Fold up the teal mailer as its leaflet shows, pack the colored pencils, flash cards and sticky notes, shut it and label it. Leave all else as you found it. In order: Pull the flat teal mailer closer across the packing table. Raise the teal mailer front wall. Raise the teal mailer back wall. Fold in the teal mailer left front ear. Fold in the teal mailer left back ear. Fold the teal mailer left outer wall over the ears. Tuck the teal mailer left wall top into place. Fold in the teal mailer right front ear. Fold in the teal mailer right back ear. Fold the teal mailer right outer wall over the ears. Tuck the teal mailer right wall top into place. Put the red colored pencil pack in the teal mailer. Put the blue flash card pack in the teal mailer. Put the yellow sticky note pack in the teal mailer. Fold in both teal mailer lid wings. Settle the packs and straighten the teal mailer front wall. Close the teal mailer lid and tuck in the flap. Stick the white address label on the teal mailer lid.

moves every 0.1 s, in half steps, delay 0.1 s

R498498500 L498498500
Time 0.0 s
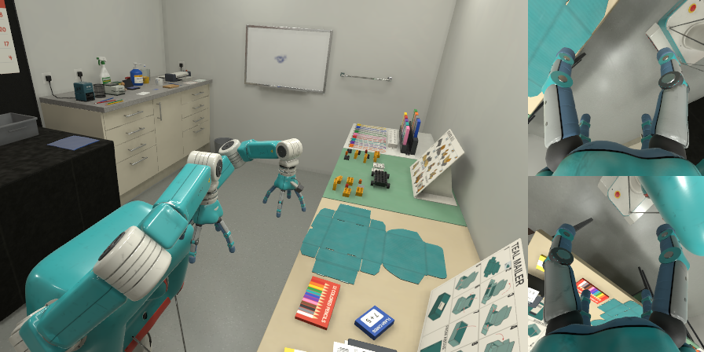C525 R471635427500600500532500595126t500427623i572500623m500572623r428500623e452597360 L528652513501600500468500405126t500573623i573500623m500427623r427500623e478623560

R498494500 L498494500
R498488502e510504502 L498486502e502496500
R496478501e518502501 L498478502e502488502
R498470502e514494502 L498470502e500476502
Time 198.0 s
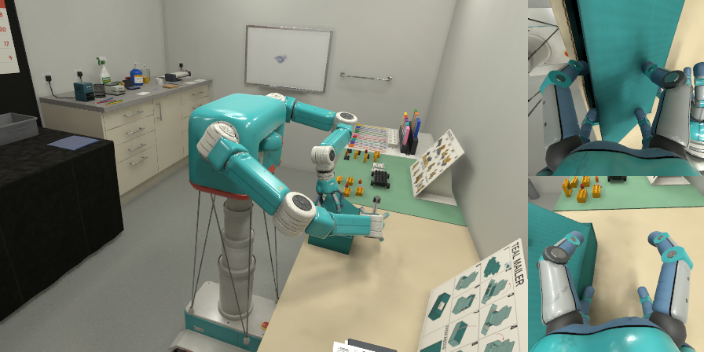C525 R610666510534547581553562442110t500438624i561500624m500561623r439500623e528619442 L572661523526596489590480539091t500552624i552500623m500448623r448500623e592598592

L487510506500500502500r501500501
L483500507507500517500i497500501m500504501
L483496507513502529500
Rr498500500 L483494507515502533500t500498500r505500501
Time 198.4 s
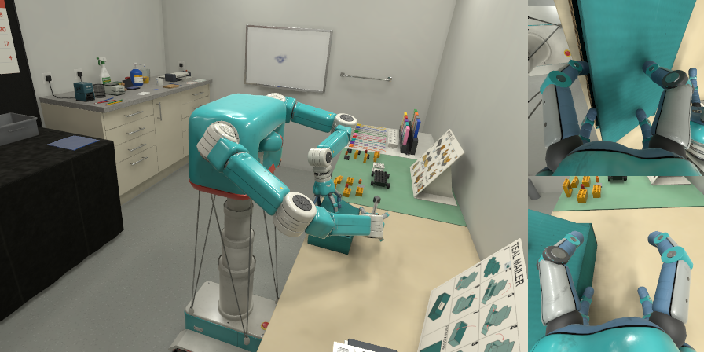C525 R610667510533547581552562442110t500438624i561500624m500561623r437500623e528619442 L569661525518598493591487539091t500554623i552500623m500449623r444500623e592599593

R500496500r499500500 L487496506508500522500i497500500r504500501
Rr501500500 L493500503505500509500t500493500i493500500m500507500r509500501
L496500501t500489499i488500499m500512499r515500500
Li488500499m500513499r516500500
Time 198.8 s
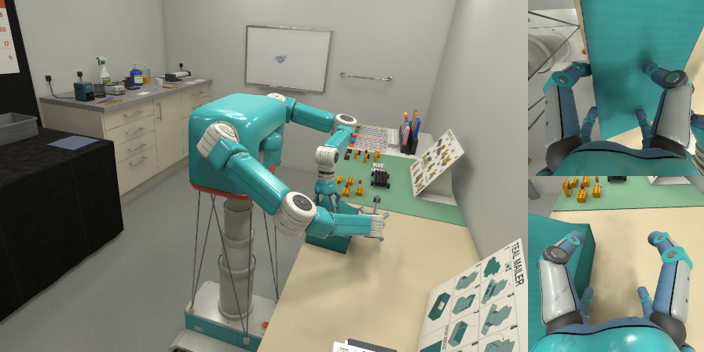C525 R610666510533548581552562442110t500438624i561500624m500561623r437500623e528619442 L568661525509600496592493538086t500551623i547500624m500452624r445500623e592599593

L496500501502500502500t500494500i494500500m500507500r511500501
L497508504503502507500t500498501i498500500m500503500r506500501
L495514505506504513500t500500501i501500500m500501500r504500501
L497516504507504516500t500502501i501500500m500500499r503500501
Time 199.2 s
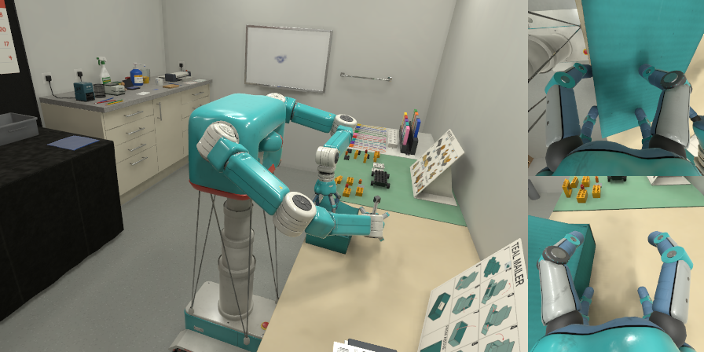C525 R610666510534547581552562442110t500438624i561500624m500561623r438500623e528619442 L567662526505600498593496537081t500547623i547500624m500453624r446500623e592600594

L497518504507502516500t500502500i502500500m500499500r502500500
L498516502506502513500t500502500m500499500
L498512502506500511500i501500500m500498500r504500500
L496504501505500507500t500502500i504500500m500496500r503500500
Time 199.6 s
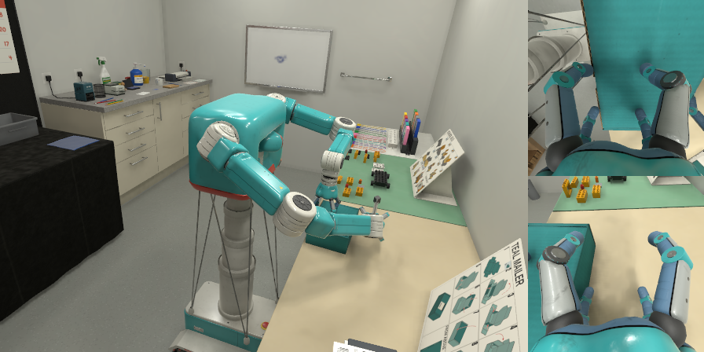C525 R610666510534548581552562442110t500438624i561500624m500561623r438500623e528619442 L567665526496600501593504536085t500550624i548500624m500452623r446500623e591603594

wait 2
Lr503500501
L498498500500500500500r504500501
hold
L498500502502500502500
hold
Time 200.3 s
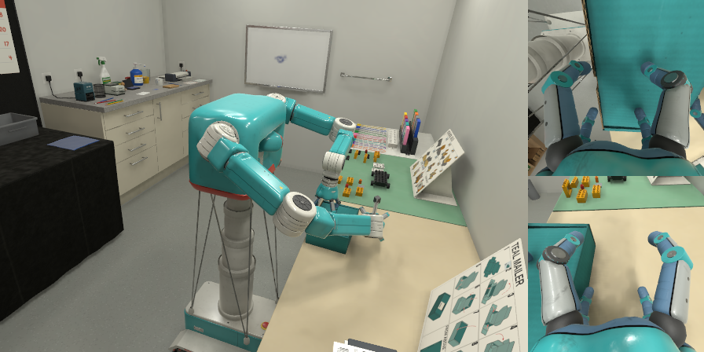C525 R610666510534548581552562442110t500438624i561500624m500561623r438500623e528619442 L567665526495600502593504536089t500551624i552500624m500448623r448500623e591604593

hold
R498492479500502500500 L499480504r504500500
R495486459500504498500 L503458509
R486480443500504498500 L509448516r500500499
